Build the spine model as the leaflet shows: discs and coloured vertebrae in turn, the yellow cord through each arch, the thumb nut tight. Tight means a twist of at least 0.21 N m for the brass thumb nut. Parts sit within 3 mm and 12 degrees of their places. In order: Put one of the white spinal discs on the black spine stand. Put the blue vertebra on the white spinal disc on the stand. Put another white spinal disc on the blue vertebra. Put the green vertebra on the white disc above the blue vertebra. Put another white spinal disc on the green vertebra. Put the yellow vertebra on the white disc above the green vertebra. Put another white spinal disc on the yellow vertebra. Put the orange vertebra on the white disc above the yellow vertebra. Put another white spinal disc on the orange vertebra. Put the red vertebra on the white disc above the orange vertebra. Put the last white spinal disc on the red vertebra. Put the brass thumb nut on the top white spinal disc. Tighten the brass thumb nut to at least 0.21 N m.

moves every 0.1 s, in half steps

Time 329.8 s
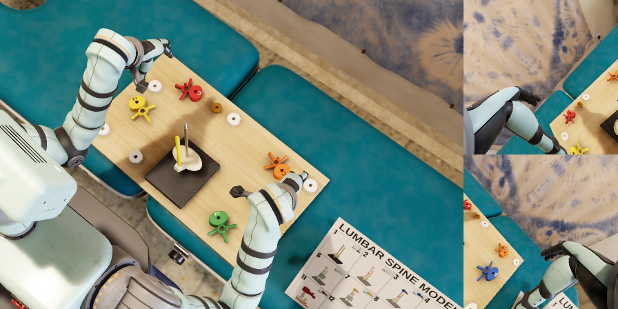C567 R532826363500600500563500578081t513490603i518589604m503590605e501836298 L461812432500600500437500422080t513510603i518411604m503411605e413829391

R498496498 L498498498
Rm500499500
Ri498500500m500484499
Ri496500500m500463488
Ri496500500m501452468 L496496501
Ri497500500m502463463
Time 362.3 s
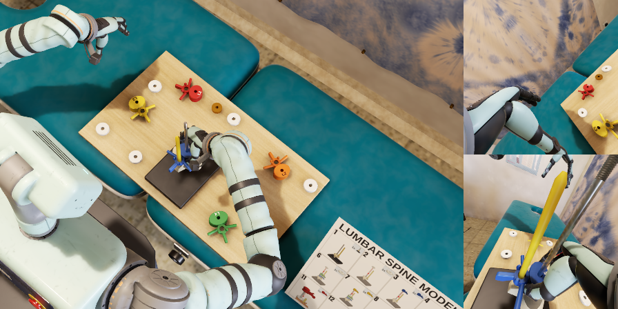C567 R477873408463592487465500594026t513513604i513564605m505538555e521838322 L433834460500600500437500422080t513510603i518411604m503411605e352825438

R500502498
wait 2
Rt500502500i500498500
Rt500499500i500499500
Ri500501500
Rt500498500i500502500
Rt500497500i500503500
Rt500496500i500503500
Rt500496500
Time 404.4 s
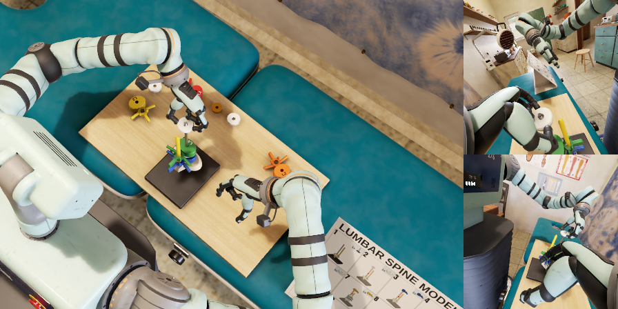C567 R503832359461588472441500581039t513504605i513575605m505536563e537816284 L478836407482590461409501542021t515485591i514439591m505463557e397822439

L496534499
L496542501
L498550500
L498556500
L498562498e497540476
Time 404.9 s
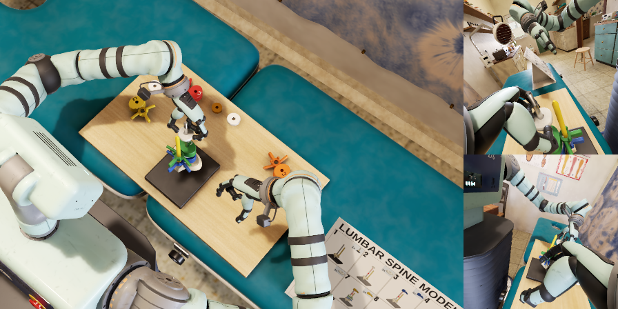C567 R503832359461588472441500581039t513504605i513575605m505536563e537816284 L478849407482590461409501542021t515485591i514439591m505463557e395829436

L498562498e499540474
L498550498
L498534500t499498499
L498522500m500500499
L498512498t499499499
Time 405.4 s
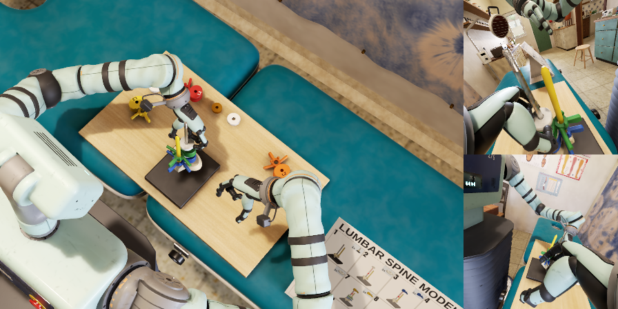C567 R503832359461588472441500581039t513504605i513575605m505536563e537816284 L478862407482590461409501542021t515485591i514439591m505463557e394837431

L498508498
L498506500
L498504500
L498502498
L496500499
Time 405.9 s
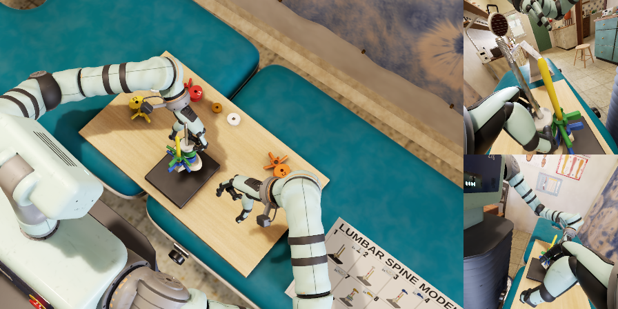C567 R503832359461588472441500581039t513504605i513575605m505536563e537816284 L478864407482590461409501542021t514485591i514439591m505463557e394838430

hold
L498498500
hold
Li500502500
Li500501500
Lt500501500i500499500
Lt500502500
Lt500503500i500498500
Lt499503500i500497500
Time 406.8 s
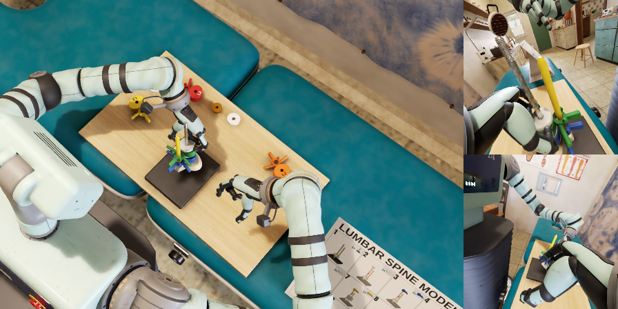C567 R503832359461588472441500581039t513504605i513575605m505536563e537816284 L478864407482590461409501542024t515487590i514438591m505463557e394838430

Lt499503500i499496500
Lt498503500
L498498500t498504500i499495500
L502492508t498505501m500500503
L506486517t499503500m500500504
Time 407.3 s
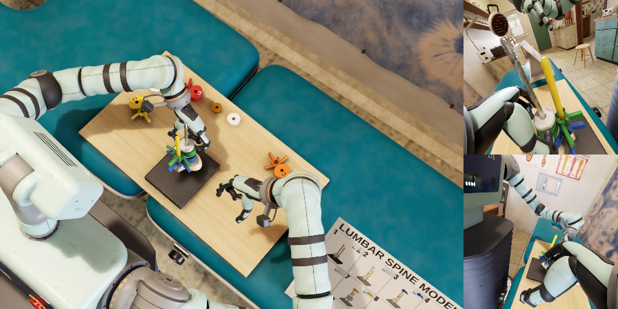C567 R503832359461588472441500581039t513504605i513575605m505536563e537816284 L479863408482590461409501542032t512492591i513431591m505463558e394837430

L513476532t500499500m500500505
L517470542
L516472540500500500500
L513476532
L508484519
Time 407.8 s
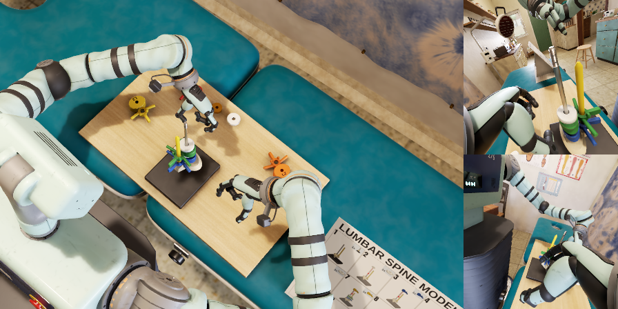C567 R503832359461588472441500581039t513504605i513575605m505536563e537816284 L483857418482590460410501543030t513490591i513431591m505463562e400830433

hold
hold
hold
Lt500501501i500499502
Lt501503506i499495508
Lt501510511i499488512
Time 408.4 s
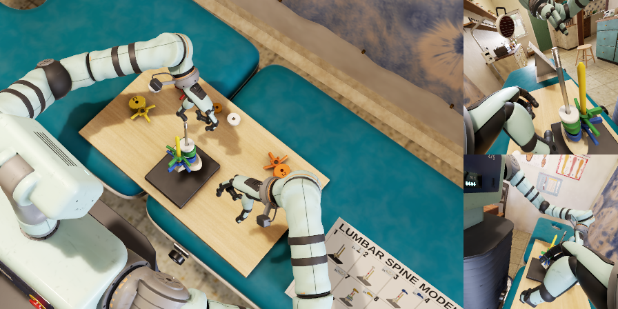C567 R503832359461588472441500581039t513504605i513575605m505536563e537816284 L484857418482590461409500542032t513491593i512429594m505463562e400830434

Lt501516511i500485510
Lt499517507i501488506
Lt501511502
Lt499505500i501497500
hold
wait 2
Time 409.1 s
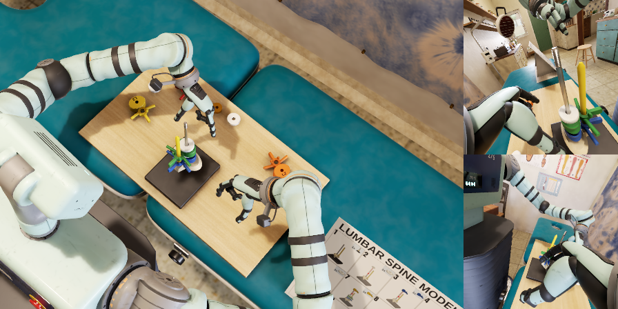C567 R503832359461588472441500581039t513504605i513575605m505536563e537816284 L484857418482590461409500542060t513510603i513411604m505463562e400830434

hold
L489500506500494500500t500491501i500510501
L478502515500486500500t500486501i500515501
L465508527500474500500t500487501i500509501
L453516540500462500500t500495500i500506500
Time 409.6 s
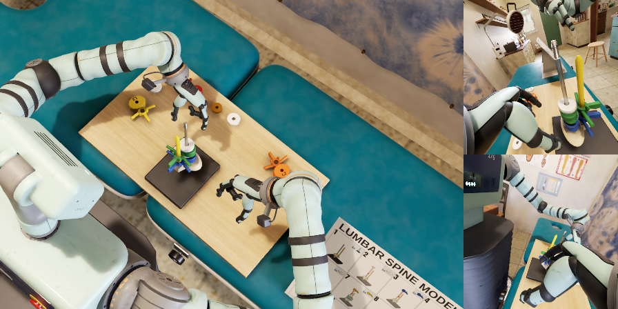C567 R503832359461588472441500581039t513504605i513575605m505536563e537816284 L478859423488590459404500528041t513497605i513423605m505463562e393832435

L438522549500452498500e409532496
L430530557500446498500t500494500i500509500e399536486
L428538557500444500500t500498500i500501500e400532479
L430542557498442500500e409528471
L433546554498444500500
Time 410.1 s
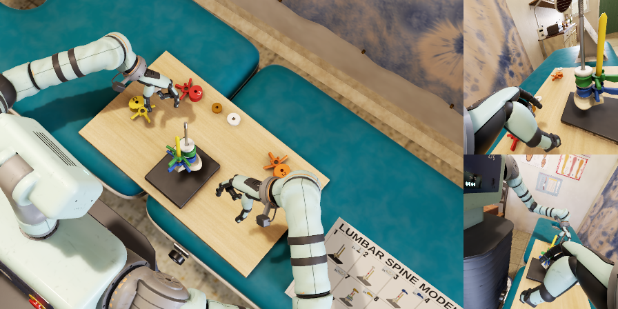C567 R503832359461588472441500581039t513504605i513575605m505536563e537816284 L461869438511590457403501476037t513495605i513427605m505463562e367840430

L435552552500446500500
L436556549502448500500
L440556547502452500500
L449552541500458500500
L458544533500464500500
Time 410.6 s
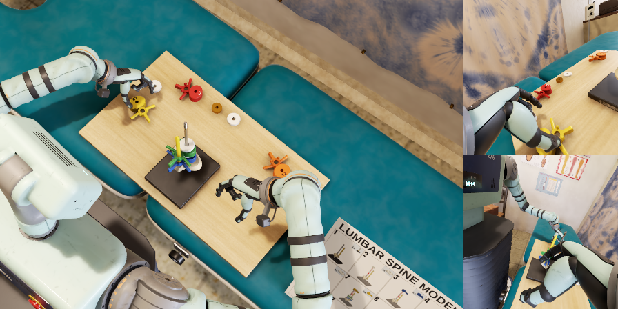C567 R502832359461588472441500581039t513504605i513575605m505536563e537816284 L446884452529590466423501436038t513495605i513426605m505463562e350846419

L472530522500476502500
L484518511500486502500
L493510505502492500500
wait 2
L498496498
hold
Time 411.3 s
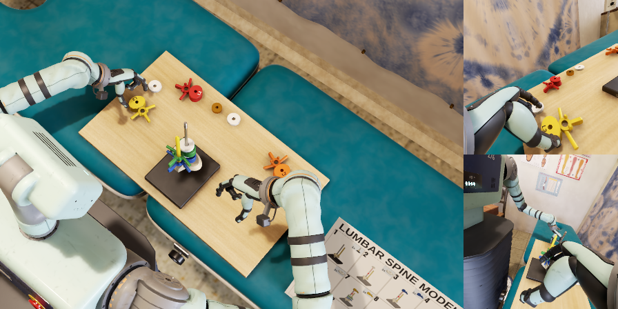C567 R503832359461588472441500581039t513504605i513575605m505536563e537816284 L442888455532590470430501428038t513495605i513426605m505463562e348849415

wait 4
L502496498
hold
hold
hold
L500510498
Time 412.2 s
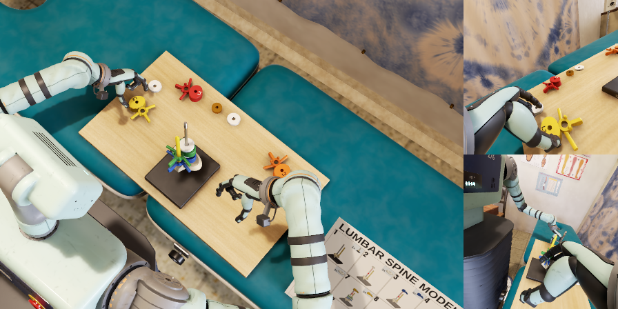C567 R503832359461588472441500581039t513504605i513575605m505536563e537816284 L443888454532590470430501428038t513495605i513426605m505463562e348849415

L499522496e510512490
L497526496e510512488
L498528498t500499500i500503500e509510492
L500522498e507506495
L500514498t500495500i500507500m500500499e507504496
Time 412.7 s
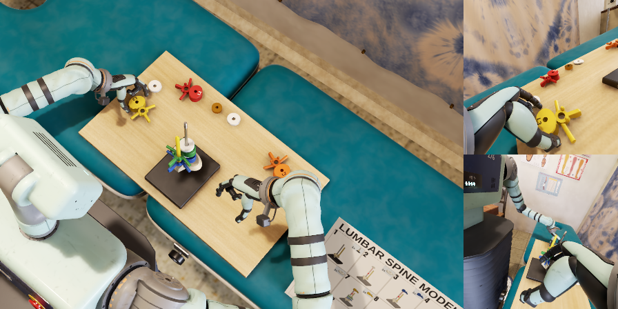C567 R503832359461588472441500581039t513504605i513575605m505536563e537816284 L443896454532590470430501428036t513495605i513428605m505463562e350851412

L498506498t500497500i500501500m500500501e504502499
L498502498t500497500i500504500m500500501e502502500
Lt500499500i500498500e504502501
hold
hold
Lt500498500i500503500
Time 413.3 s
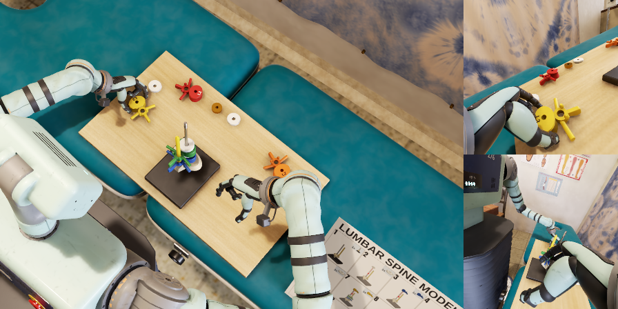C567 R503832359461588472441500581039t513504605i513575605m505536563e537816284 L443897454532590470430501428032t513491605i513430605m505463563e350852412

Lt500496500i500506500
Lt500495500
Li500505500
Lt500499500i500502500
Lt500495499i500506499m500500499
Lt501490499i501509499m500500497
Lt501489499i501510499
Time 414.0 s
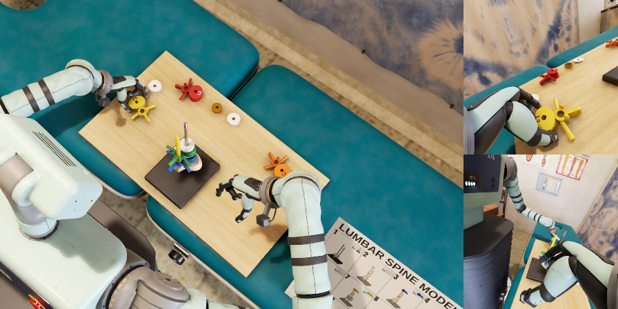C567 R503832359461588472441500581039t513504605i513575605m505536563e537816284 L443897454532590470430501428026t513488604i513435605m505463562e350852412

Lt501488499i501511499m500500497
Lm500500497
Li501512498
Lm500500497
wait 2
Lm500500498
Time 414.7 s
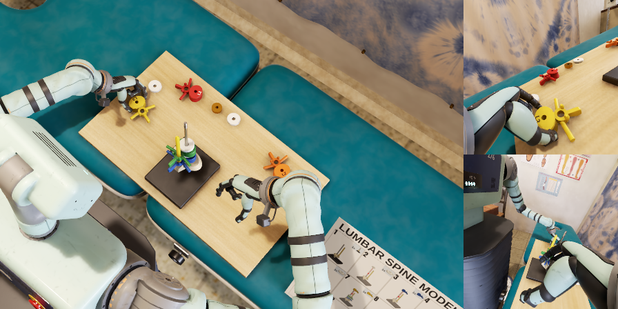C567 R503832359461588472441500581039t513504605i513575605m505536563e537816284 L443897454532590470430501428025t513488605i513436605m505463556e350852412

L498490498
L500478498
L500464498500502500500m500499498
L501442496500508500500
L505422493500516500500
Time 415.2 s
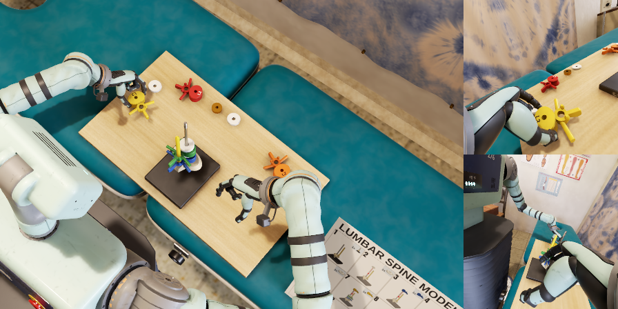C567 R503832359461588472441500581039t513504605i513575605m505536563e537816284 L443887453530590469427501431026t513488605i513436605m505462553e348849415

L509408486498524500500
L514398481498530498500
L520394478498534498500e513454553
L521394473498536500500
L524394469498536500500
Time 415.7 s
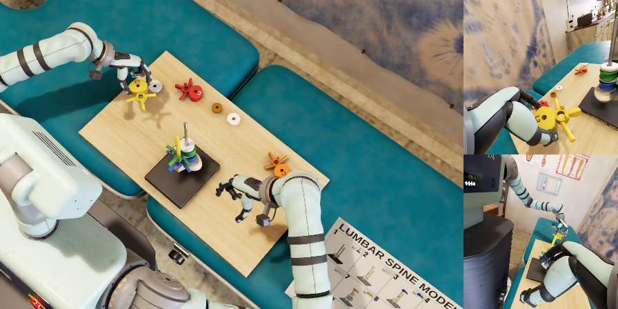C567 R503832359461588472441500581039t513504605i513575605m505536563e537816284 L448860447520590461411500455026t513488605i513436605m505462553e349837428

L529398464498536498500
L533402459498538498500
L536404454498540498500
L541408449498542498500e569458539
L545416442498542500500e582462534
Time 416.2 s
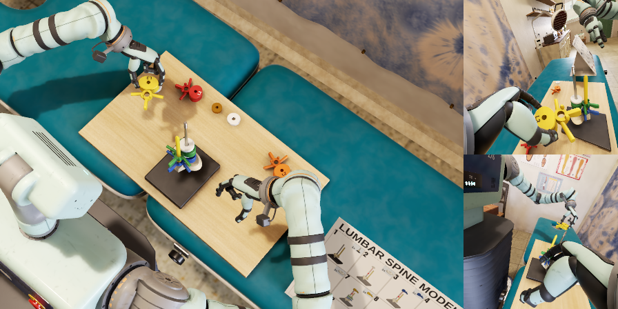C567 R503832359461588472441500581039t513504605i513575605m505536563e537816284 L457835435505589455400501491026t513488605i513436605m505462553e362823441

L550424435498544500500e589462527
L553432430498544500500e596462520
L558444425498546498500e604468510
L560460423498546498500e607474497
L555476428500540500500e597482487
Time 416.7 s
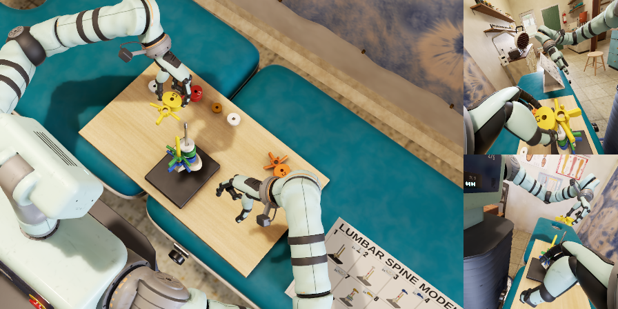C567 R503832359461588472441500581039t513504605i513575605m505536563e537816284 L473821415485589457406500534026t513488605i513436605m505462553e389814445

L547492438500532500500
L530506457500522498500
L514512477500512498500
L502512491
L498508498
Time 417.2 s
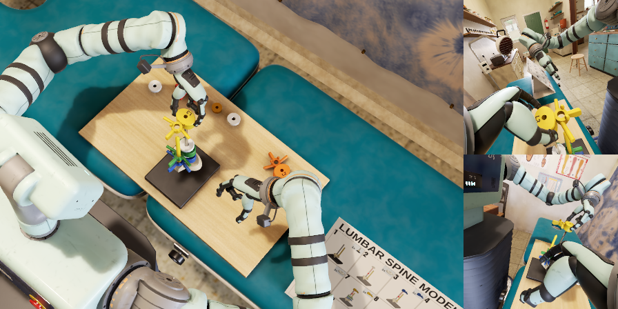C567 R503832359461588472441500581039t513504605i513575605m505536563e537816284 L479823407478589459412500547026t513488605i513436605m505462553e401814442

hold
hold
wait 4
L496498501
L494498501
hold
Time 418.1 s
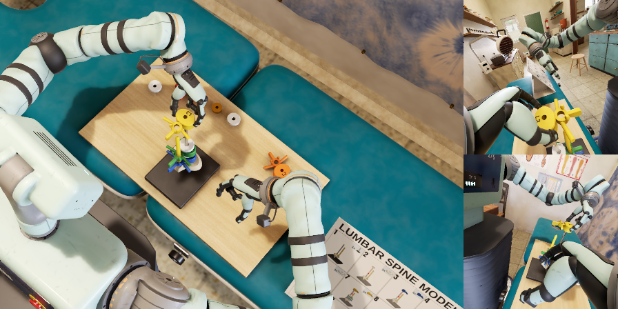C567 R503832359461588472441500581039t513504605i513575605m505536563e537816284 L478824407479589459412500547026t513488605i513436605m505462553e401814442

hold
hold
L498500498500502500500
L496504501
L496506501
L498504500
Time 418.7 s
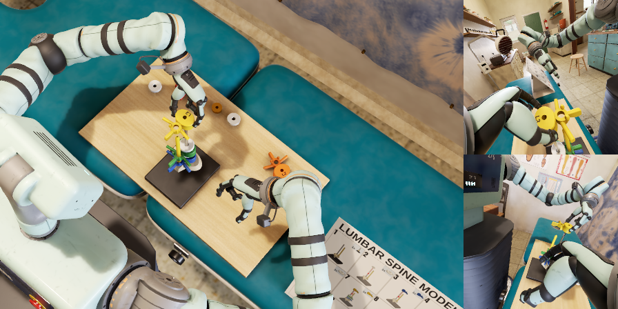C567 R503832359461588472441500581039t513504605i513575605m505536563e537816284 L478825408478589459412500548026t513488605i513436605m505462553e401815441

L498502498
L496504499
L496506499
L498506498
L498508498
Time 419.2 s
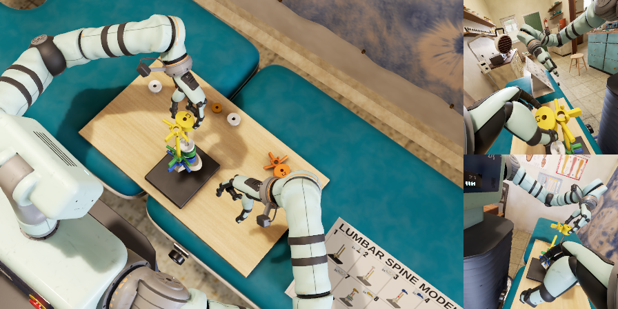C567 R503832359461588472441500581039t513504605i513575605m505536563e537816284 L478827408478589459412500548026t513488605i513436605m505462553e400816441

L498512500
L498520500
L498524498
L496520499
L496516501
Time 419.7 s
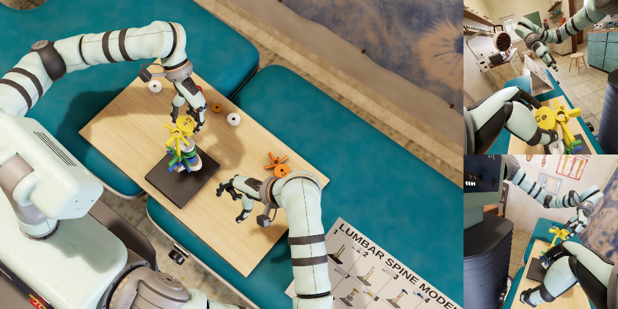C567 R503832359461588472441500581039t513504605i513575605m505536563e537816284 L478833408478589459412500548026t513488605i513436605m505462553e400820440

L498512500
L498510498
L496510499
L496512499
L498518500
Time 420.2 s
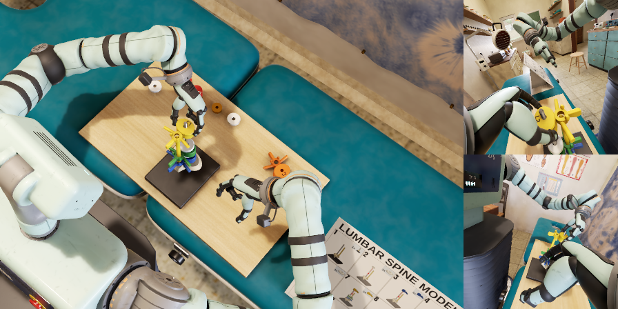C567 R503832359461588472441500581039t513504605i513575605m505536563e537816284 L478837408478589459412500548026t513488605i513436605m505462553e399822439

L498524500
L498532498
L498540498500500500500
L498544500e501530484
L496546501e500532482
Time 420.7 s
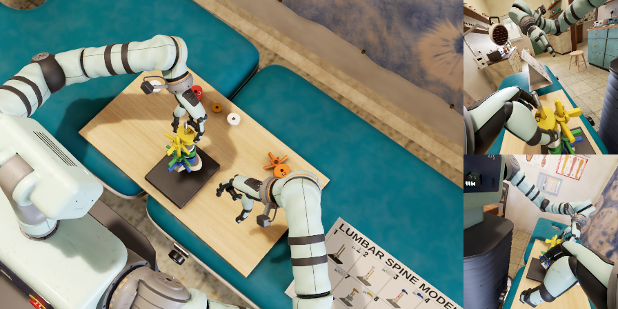C567 R503832359461588472441500581039t513504605i513575605m505536563e537816284 L478848408478588459412500548026t513488605i513436605m505462553e398828436

L496538499t500488498
L498526498
L498516498
L498510500
L498508500
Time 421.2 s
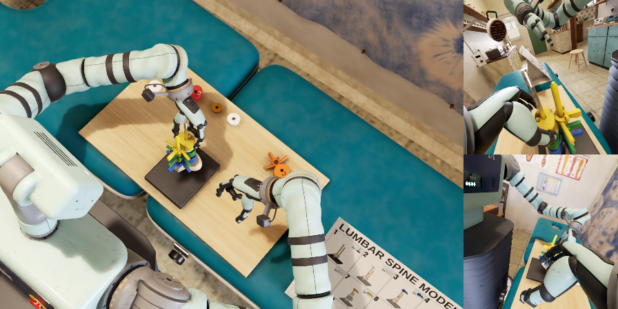C567 R503832359461588472441500581039t513504605i513575605m505536563e537816284 L478855408478588459412500548026t512488604i513436605m505462553e397832433

L498506498
hold
L496500501
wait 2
Lt501491499i501509499
Lt500497500i500503500
Lt500501500i500499500
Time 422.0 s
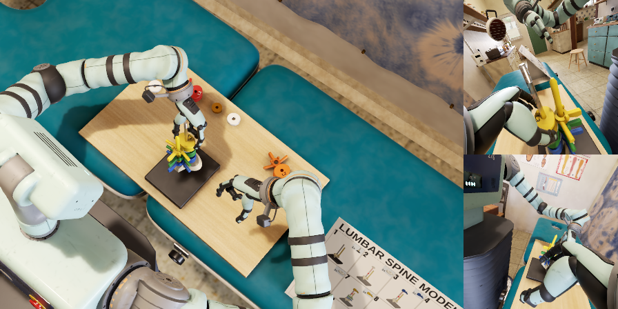C567 R503832359461588472441500581039t513504605i513575605m505536563e537816284 L478857408478589459412500548028t512488605i513434605m505462553e397833433

Lt500501500i500499500
Lt500502500i500498500
L498498498t500503500i500498500
Li500498500
Li500498500m500500501
L498496500t500502500i500497500m500501505
L502490508t501504500i500495500m500502506
L507484517m500501506
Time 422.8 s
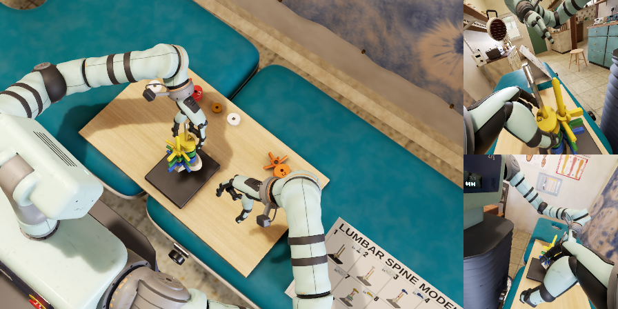C567 R503832359461588472441500581039t513504605i513575605m505536563e537816284 L479856409478588459412500548034t512493605i513428605m505464558e398833433

L515476532m500500505
L520470541
L520472539t500501500
L515478532m500500501
L507484517
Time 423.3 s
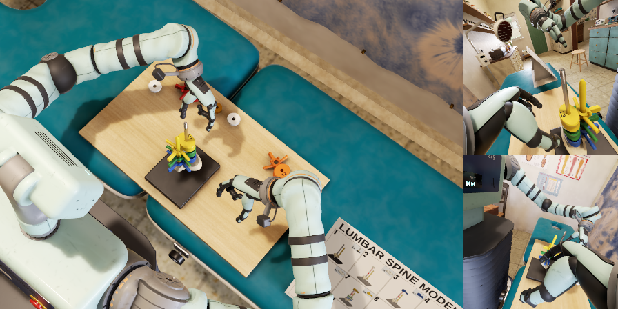C567 R503832359461588472441500581039t513504605i513575605m505536563e537816284 L484850418478588459412500548038t513496605i513427605m505464562e404825435

hold
hold
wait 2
Lt500501500i500497500
Lt500506500i500492500
Lt500511500i500488499
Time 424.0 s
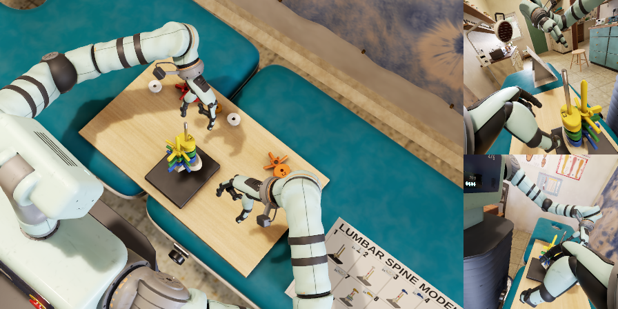C567 R503832359461588472441500581039t513504605i513575605m505536563e537816284 L484850419478589459412500548041t513497605i513423606m505464562e404825435

Lt500513499i500488498
Lt500510498
Li500496499
hold
Lt500501500i500499500
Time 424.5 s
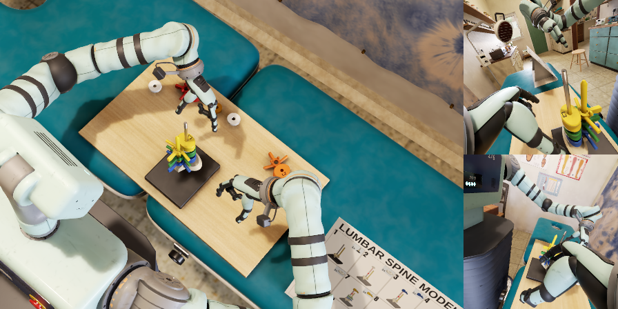C567 R503832359461588472441500581039t513504605i513575605m505536563e537816284 L484850419478589459412500548060t513511603i513411604m505464562e404825435

hold
hold
L490502510500494500500t500492501i500508501
L482508524500486500500t500489498i500514494
L471518540500476500500t500489495i500516489
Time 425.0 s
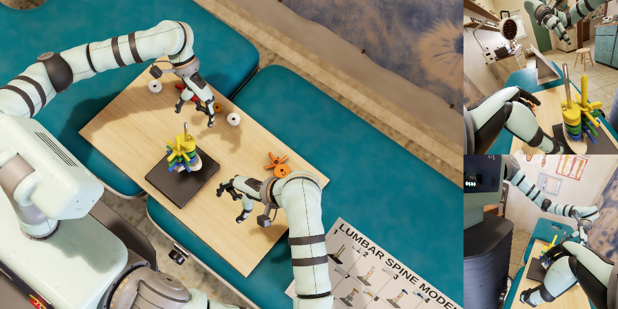C567 R503832359461588472441500581039t513504605i513575605m505536563e537816284 L482851422481589457409500541046t513502603i513423602m505464562e401826436

L460530557502466500500t500488489i500512487
L453542571502456500500t500489488i500503494
L448550578502452498500t500495493i500502497e425538493
L448556578502452498500t500498498e430538486
L450560575502452500500t500496501i501507498m500500499e438532484
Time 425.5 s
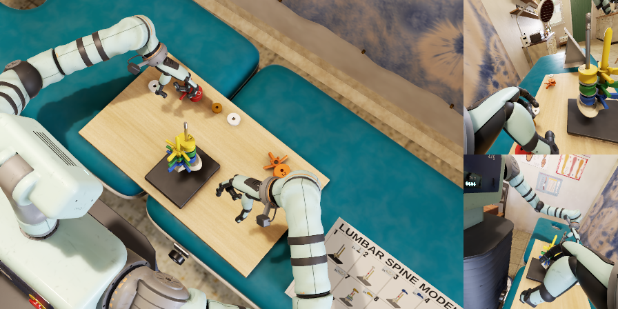C567 R503832359461588472441500581039t513504605i513575605m505536563e537816284 L470865442501589454400501499032t513492593i513431592m505464562e382834435

L451564573502454500500t500500499i500501499m500500501e447530480
L453568571502456500500t500496498i500503499m499500500
L455570568502456502500t500500498i500497500m500500501
L458572564502458502500i500498500
L462568557504462499500
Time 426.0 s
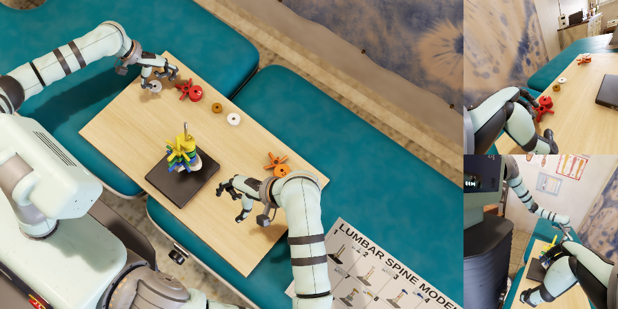C567 R503832359461588472441500581039t513504605i513575605m505536563e537816284 L459885462518589459409500459029t513489591i513432591m505464563e370842430

L469558547504468499500
L478542533502478502500
L487524519502486500500
L493510507502492500500
hold
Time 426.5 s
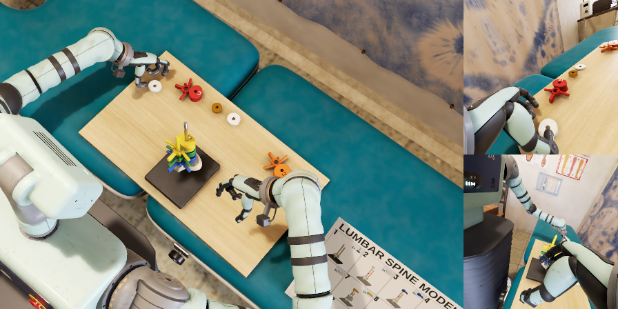C567 R503832359461588472441500581039t513504605i513575605m505536563e537816284 L455893468524590464416501446029t513490591i513431591m505464563e368845426

hold
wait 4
L502496498
hold
hold
hold
